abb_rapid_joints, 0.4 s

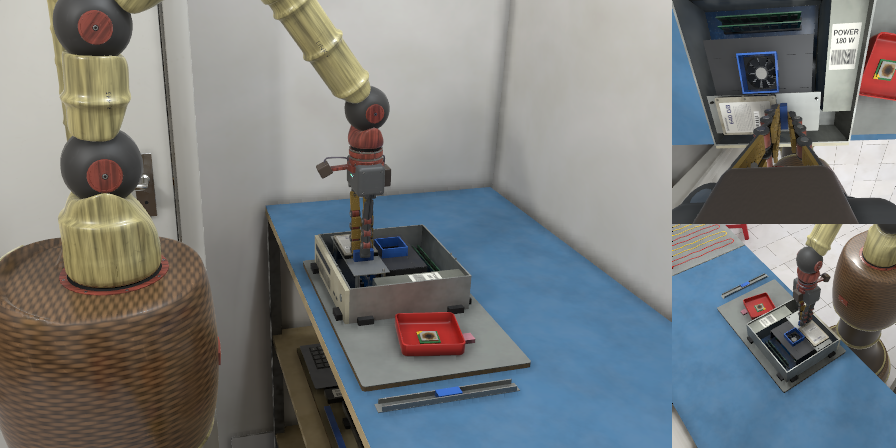R joints -9 3 38 103 2 36 5, 497 84 109, 0 2 -100, 4 -100 -2, 12. Torso joints 250. Camera 184 -1145 686, 19 90 -39, 98 -20 1
MoveAbsJ [-9.3,3.1,37.6,102.9,2.0,35.9,5.5], vmax, fine, tool0;
g_MoveTo 11.6;
Set_torso [249.9];

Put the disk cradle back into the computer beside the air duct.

MoveAbsJ [-9.4,3.3,37.7,102.8,1.9,35.8,5.6], vmax, fine, tool0;
g_MoveTo 23.7;
